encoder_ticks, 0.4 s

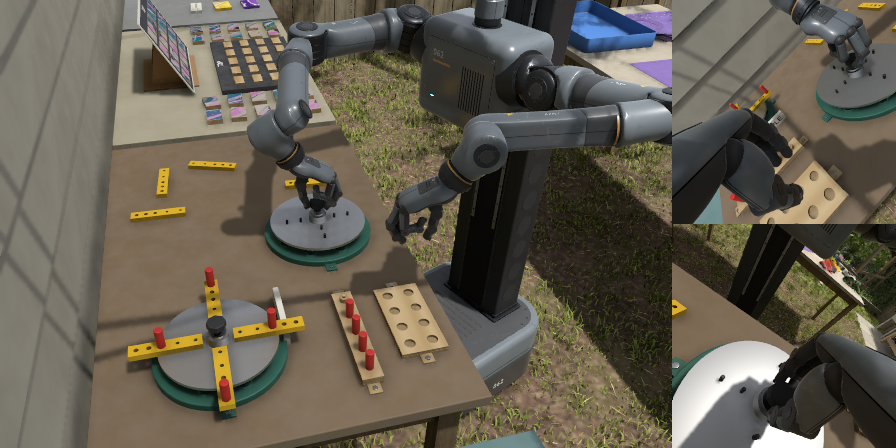R joints 86 34 -78 74 128 -92 -99, 529 -15 89, 1 -3 -100, -90 43 -2, 27, tips 16 24 124, 25 68 125, 6 67 125, -13 41 59. L joints 11 101 -10 130 95 -47 8, 502 279 165, 0 0 -100, -82 57 0, 33, tips 17 -22 124, 26 -72 125, 6 -71 125, -13 -40 66. Torso joints 567. Base. Camera 1182 962 871, -48 -66 -58, -81 59 0
3024,2433,1159,2886,3504,1006,923,27,16,24,124,25,68,125,6,67,125,-13,41,59,2174,3202,1936,3529,3123,1518,2139,33,17,-22,124,26,-72,125,6,-71,125,-13,-40,66,567,0,0,2048

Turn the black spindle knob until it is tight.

3027,2650,1088,3174,3457,1433,1437,12,21,56,112,24,53,120,6,54,119,-13,42,57,2173,3201,1933,3529,3119,1519,2140,33,17,-22,124,25,-72,125,6,-71,125,-13,-40,66,569,0,0,2048
